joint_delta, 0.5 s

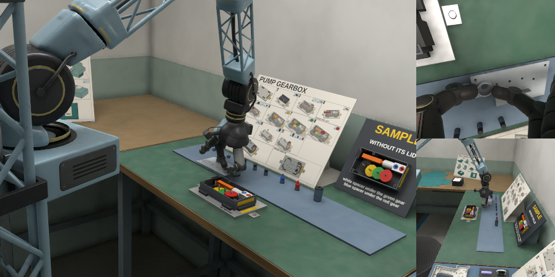R joints 23 49 19 107 -14 23 -59, 712 -49 19, 8 14 -99, 47 87 16, 21, tips 0 -24 158, 30 119 162, 0 20 160, -30 119 162. Torso joints 539. Camera -465 -759 579, 79 53 -32, 57 -82 5

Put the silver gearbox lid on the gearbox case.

R557439525556505512471485t500506498i500491506m500491496r500493505
